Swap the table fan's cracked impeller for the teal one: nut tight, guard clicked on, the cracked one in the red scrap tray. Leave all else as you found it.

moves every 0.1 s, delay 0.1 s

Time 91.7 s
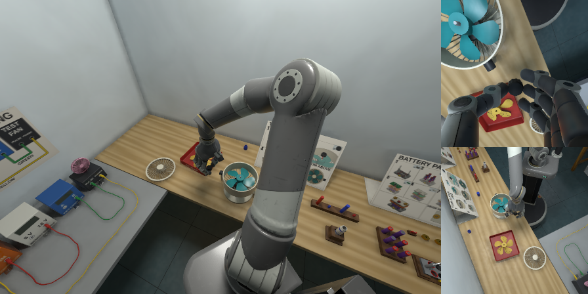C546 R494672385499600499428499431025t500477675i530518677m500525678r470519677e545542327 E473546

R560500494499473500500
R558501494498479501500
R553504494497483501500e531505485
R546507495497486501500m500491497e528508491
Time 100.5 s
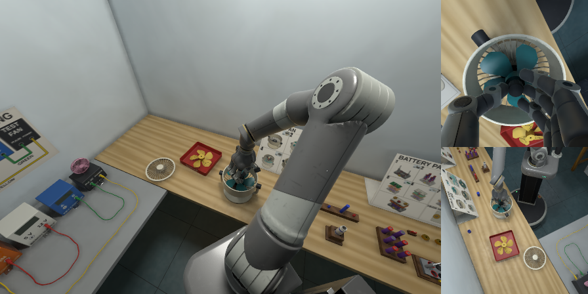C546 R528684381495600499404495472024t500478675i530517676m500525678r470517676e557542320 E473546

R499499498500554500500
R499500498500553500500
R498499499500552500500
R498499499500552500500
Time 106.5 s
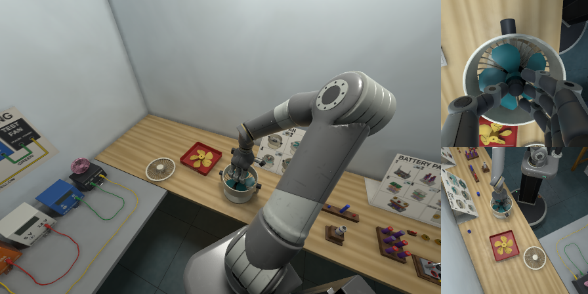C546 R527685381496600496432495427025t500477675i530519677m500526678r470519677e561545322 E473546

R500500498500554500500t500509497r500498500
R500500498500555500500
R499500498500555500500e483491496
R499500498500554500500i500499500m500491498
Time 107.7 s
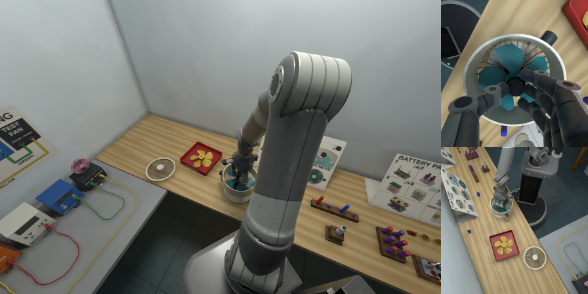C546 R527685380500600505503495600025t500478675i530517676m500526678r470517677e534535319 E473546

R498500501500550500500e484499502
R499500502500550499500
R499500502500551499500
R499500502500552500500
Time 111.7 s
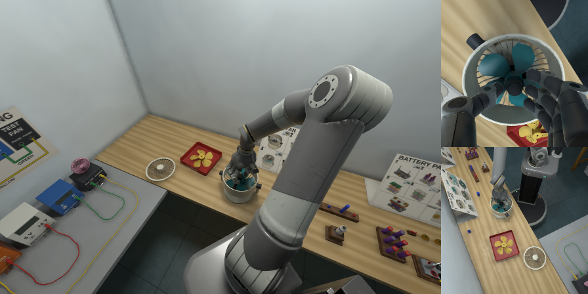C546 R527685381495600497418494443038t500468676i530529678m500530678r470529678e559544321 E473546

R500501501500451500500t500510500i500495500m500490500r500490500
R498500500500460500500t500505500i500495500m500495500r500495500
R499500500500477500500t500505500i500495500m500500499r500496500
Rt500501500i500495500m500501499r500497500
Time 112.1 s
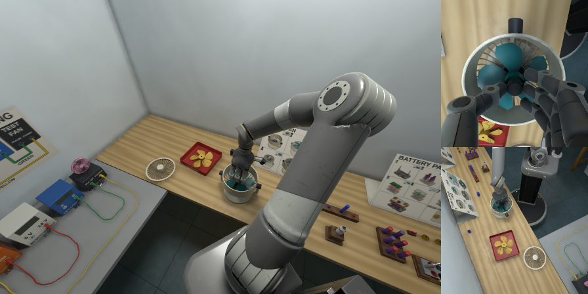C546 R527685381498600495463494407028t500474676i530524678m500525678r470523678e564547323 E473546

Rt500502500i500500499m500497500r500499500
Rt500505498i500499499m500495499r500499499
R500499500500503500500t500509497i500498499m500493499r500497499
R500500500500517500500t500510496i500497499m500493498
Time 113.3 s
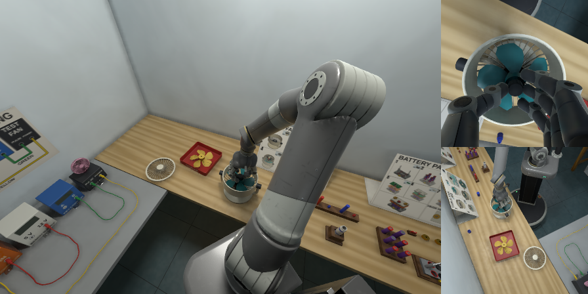C546 R528685380495600502404494529024t500477675i530518676m500525678r470517676e549539320 E473546

R499499499500552500500
R498500499500552500500e481495499
R498500499500551500500
R498499500500550500500
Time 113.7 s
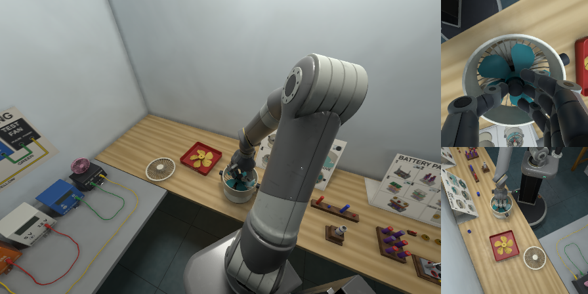C546 R527685380497600505454494589024t500477675i530518676m500525678r470517676e541536319 E473546

R498499500500550500500
R498500500500550500500
R498500501500550500500
R499499501499550500500
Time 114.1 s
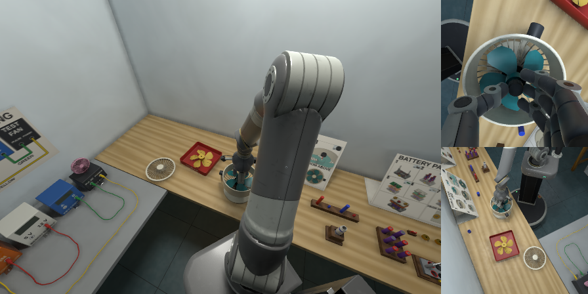C546 R527685380501600506529494595024t500478675i530518676m500525679r470517676e531535319 E473546

R499499501499550500500
R499500502500551499500
R499500502500553499500e485501504
R500500502500554500500
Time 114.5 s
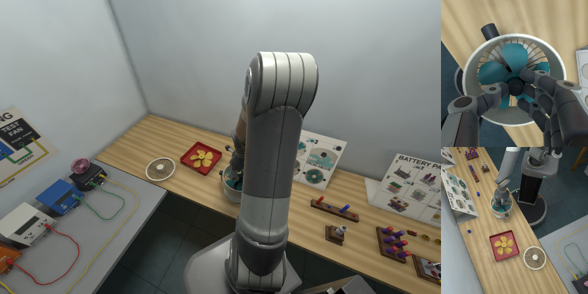C546 R527685380505600502588495546024t500478675i530518676m500525679r470517676e524535321 E473546

R500500502500555500500t500508498m500490497r500499500
R500500501500556500500
R501500501500557499500
R501500501500557499500
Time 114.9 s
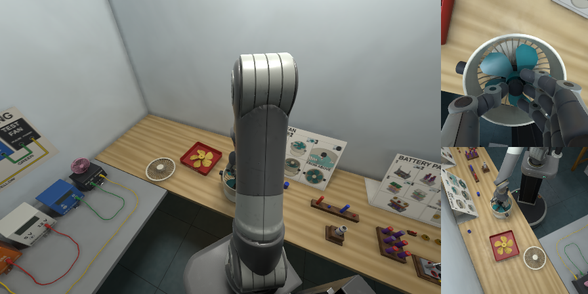C546 R527685381505600498593495463024t500478675i530518676m500525679r470516676e517537323 E473546

R501500501500555500500
R501500500500549500500e493503503
R501500500500538500500t500505498i500499500m500493498
R501500500500520500500t500501500i500499500m500498500
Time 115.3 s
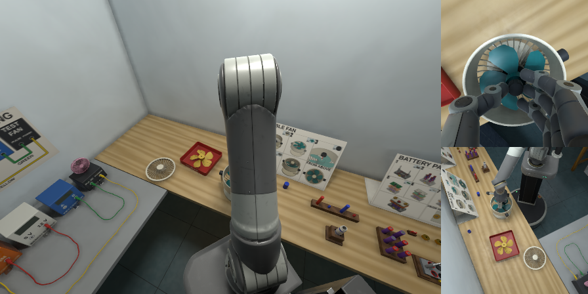C546 R527685381502600495544495410024t500478675i530518676m500525679r470516676e513538324 E473546

R500500499500501500500t500499500i500501500m500501500r500501500
R500500499500481500500t500498500i500503500m500502500r500503500
R500500499500463500500t500497500i500505500m500504500r500504500
R499500499500451500500t500494500i500507501m500505500r500508501
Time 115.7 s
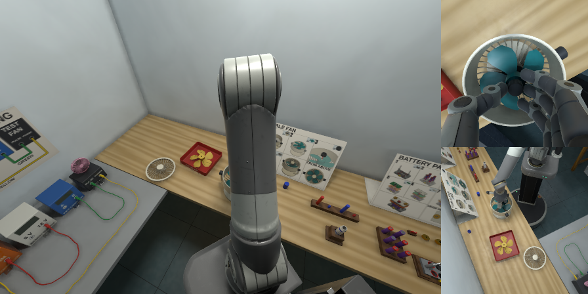C546 R527685381503600496564495424029t500475676i530520676m500528679r470518676e515538324 E473546

R499500498500445500500t500492499i500508501m500503499r500509501
R499499499500442500500t500494500i500507501m500500499r500508501
R500499499500442500500t500497500
R500500499500444500500i500503501r500503501e518496495
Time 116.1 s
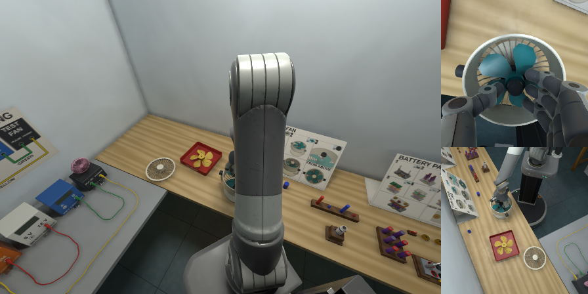C546 R527684381506600499599494489038t500469676i530527677m500530678r470527677e518536322 E473546

R500500499500445500500
R501500499500446500500
R501500499500448501500
R501500499500449501500
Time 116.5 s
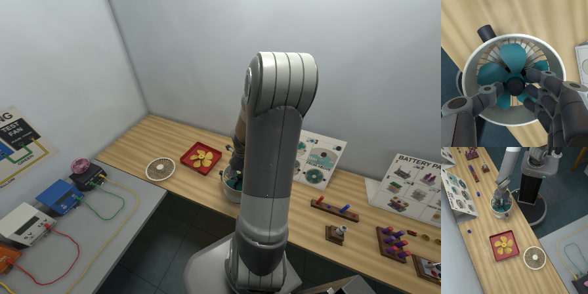C546 R527685380504600504567494574038t500468676i530529678m500530678r470529678e527535320 E473546

R501500499500450500500
R501500500500450500500
R501500500500450500500
R502500500500450500500
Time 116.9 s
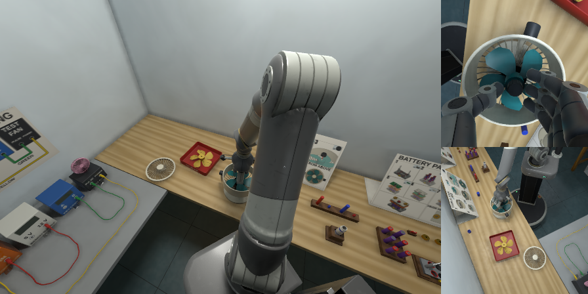C546 R527685380500600506496494600038t500468676i530529678m500530678r470529678e535535319 E473546

R502500500499450500500e524504500
R501500501499450500500
R501500501500449501500
R501500501500448501500
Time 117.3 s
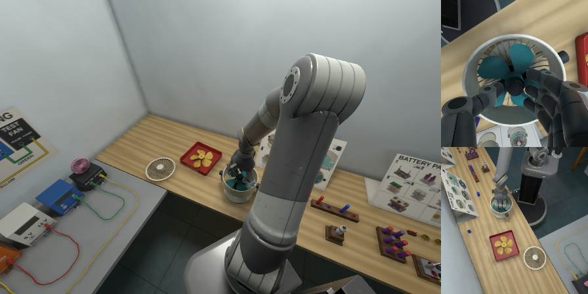C546 R527685380496600504427495568038t500468676i530529678m500530678r470529678e545537319 E473546

R501500501500448500500
R500500501500448500500
R500500501500447500500
R500500501500446500500
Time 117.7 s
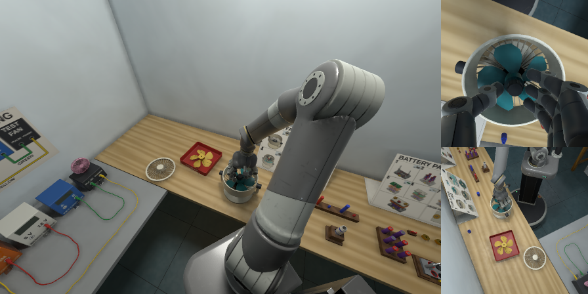C546 R528684381495600500400495494038t500468676i530529678m500530678r470529678e554541320 E473546

R499500501500446500500e522512505
R499501501500445500500
R500500501500448500500t500507500i500493500m500492500r500495500
R499500501500454500500t500510500i500490500m500490500
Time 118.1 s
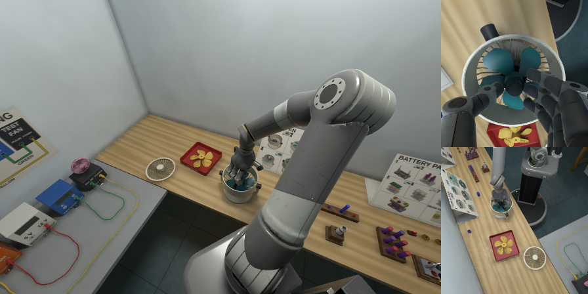C546 R527685381496600496437495422035t500469676i530528678m500528678r470528678e562546322 E473546

R499500501500466500500t500505500i500495500m500495500r500495500
R499500500500484500500t500505500i500495500m500500499r500495500
R500500500t500501500i500499500m500498499r500499500
Rt500504499i500498499m500495499r500499499
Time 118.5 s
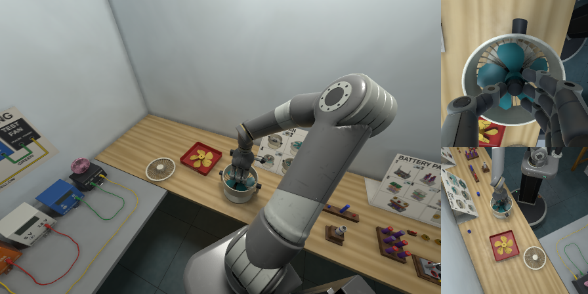C546 R527685381498600495464494407027t500475676i530521678m500525678r470522678e564547323 E473546

Rt500507498i500497499m500493499r500498499
R500500500500508500500t500513495i500494498m500491498r500495498
R500500500500523500500t500518493i500492498m500488497r500493498
R500500499500538500500i500494498m500487496r500494498
R500500498500548500500t500517494i500495499m500485496r500495499
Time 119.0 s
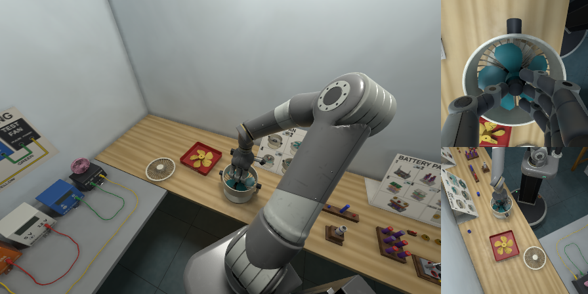C546 R527685381497600496443495418023t500478675i530514676m500525679r470517676e561545322 E473546

R500500497500553500500t500516494i500497499m500484495
R499500497500554500500t500515495
R499500498500554500500t500513495i500501500m500487496r500500501e484491496
R499500498500554500500t500511496i500502501m500488497r500502501
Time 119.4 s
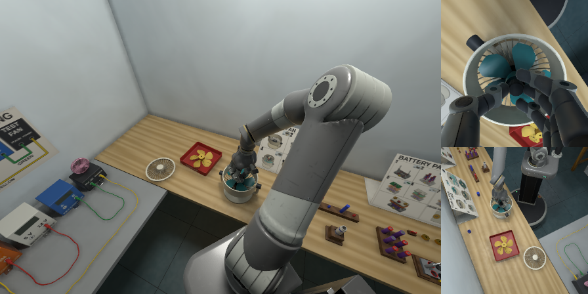C546 R528685381495600499404495474023t500479675i530511675m500525679r470514675e556542321 E473546

R498500498500554500500t500509497i500503501m500489497
R498500499500553500500t500508497r500502500
R498500499500552500500t500507498i500502501r500502501
R498500499500551500500i500502501
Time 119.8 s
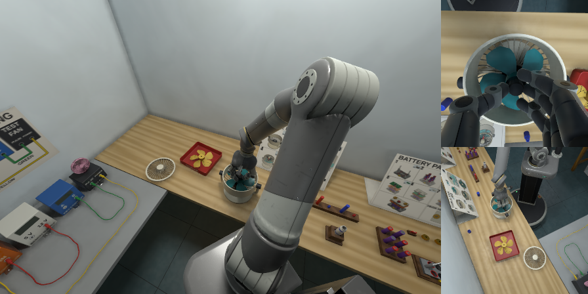C546 R528685380496600503421495561024t500478675i530513676m500525679r470516676e545537319 E473546

R498500500500551500500t500508497r500501500
R498500500500551500500t500508497
R498500500500552500500
R498500501500552500500r500501500
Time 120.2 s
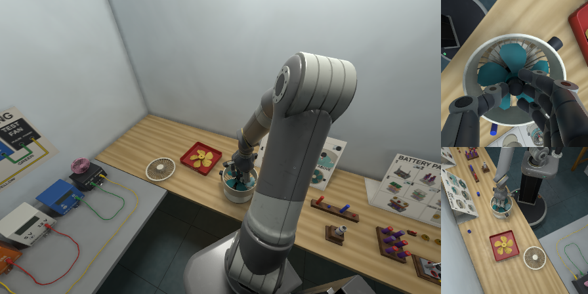C546 R527685380499600505478495597024t500478676i530515677m500525679r470517676e537536319 E473546

R498500501500551500500e483499502
R499500501500551499500t500509497
R499500502500551499500i500499500m500488497r500499500
R499500502500551500500t500510497
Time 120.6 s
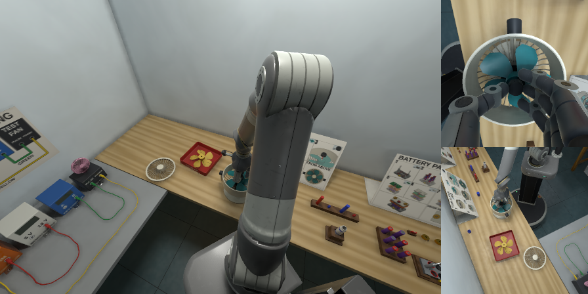C546 R527685380503600504562495578024t500478676i530515677m500525679r470517676e527535320 E473546

R500500502500552500500
R500500502500554500500
R500500502500555499500t500509497m500489497e487503504
R501501501500555499500t500507497i500501500m500490497r500501500
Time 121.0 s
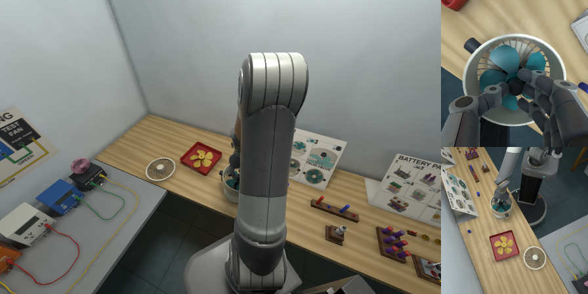C546 R527685381505600500599495509024t500478676i530514677m500525679r470516676e521536322 E473546

R501501501500549500500t500506498m500490497
R501501500500543500500t500506498i500502500
R501501500500539500500i500501500m500489497
R501500501500536499500t500508498
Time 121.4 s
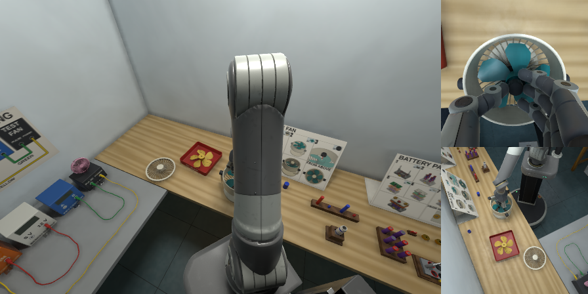C546 R526684381504600497581495441024t500478676i530515677m500525679r470517676e516537323 E473546

R502500501500530499500t500510497i500498500m500488497r500499500
R501501500500523500500
R501501499500513500500m500488496
R501501499t500508497i500501500m500489497
